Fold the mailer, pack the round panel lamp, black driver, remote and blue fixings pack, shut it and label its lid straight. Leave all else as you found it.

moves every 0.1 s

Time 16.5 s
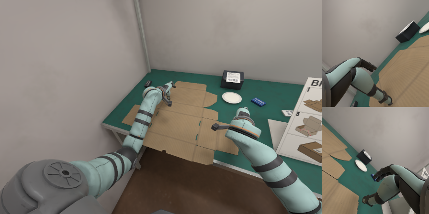C544 R573616332525590536551455573052t513507605i518571606m504572605e582608234 L505618393525586545459551425078t513507604i518418606m504415606e453619295 E534535

B487500459
B493500477
hold
hold
hold
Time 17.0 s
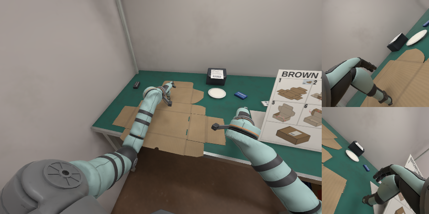C544 R574616332526590536551456574052t513507605i518571606m504572605e582607234 L505619393525586545459551425078t513507604i518418606m504415606e454619295 E534535

hold
hold
hold
hold
R501499499
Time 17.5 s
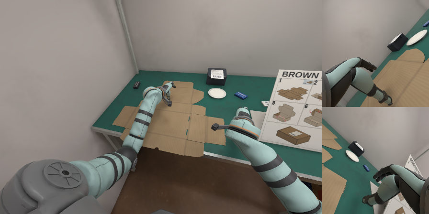C544 R573616332526590536551456574052t513507605i518571606m504572605e582608234 L505619393525586545459551425078t513507604i518418606m504415606e454619295 E534535

hold
hold
R487488487497490502500 L505495481496509503500
R475478475494479503500 L509493463491517506500
R475478471491476504500e517496490 L509493458490520508500
